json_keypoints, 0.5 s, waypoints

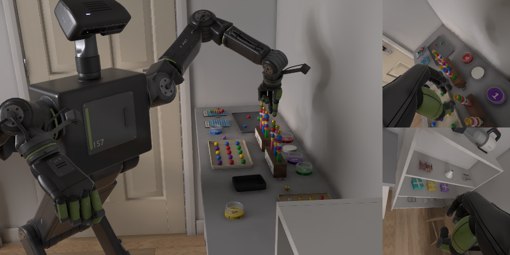R 389 -285 239, 0 1 -100, 99 16 1, 13, tips 17 27 106, 18 67 107, 7 44 74, -10 40 66, -21 39 60. L 213 613 196, 0 0 -100, 65 -76 0, 21, tips 15 -29 124, 23 -64 125, 6 -65 126, -10 -40 66, -21 -39 60. Base. Camera 1013 -620 660, -66 67 -34, 72 69 -4
{"right": {"points": [388.7, -285.6, 359.2, 373.0, -287.3, 239.1, 405.5, -282.1, 239.3], "thumb": [17.2, 27.2, 106.5], "index": [17.5, 66.6, 107.5], "middle": [6.6, 43.7, 74.1], "ring": [-9.6, 40.0, 65.9], "little": [-21.4, 38.5, 59.9]}, "left": {"points": [212.1, 613.2, 315.7, 225.8, 597.8, 195.7, 199.4, 628.6, 195.6], "thumb": [15.1, -28.9, 123.9], "index": [23.4, -64.2, 125.0], "middle": [6.4, -64.7, 125.7], "ring": [-9.7, -40.4, 66.1], "little": [-21.3, -39.4, 59.6]}, "base": [0.0, 0.0, 0.000]}

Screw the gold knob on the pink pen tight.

{"right": {"points": [388.6, -285.5, 359.2, 372.7, -287.2, 239.1, 405.9, -281.9, 239.3], "thumb": [17.1, 26.6, 106.4], "index": [17.5, 66.6, 107.4], "middle": [6.6, 43.8, 73.6], "ring": [-9.6, 40.6, 65.4], "little": [-21.3, 38.6, 59.9]}, "left": {"points": [212.1, 617.4, 284.7, 223.1, 605.1, 164.8, 202.1, 629.6, 164.7], "thumb": [15.1, -32.9, 123.9], "index": [23.4, -58.8, 125.1], "middle": [6.4, -57.3, 125.2], "ring": [-9.6, -40.6, 65.8], "little": [-21.1, -39.4, 59.7]}, "base": [-0.1, 0.1, 0.000]}
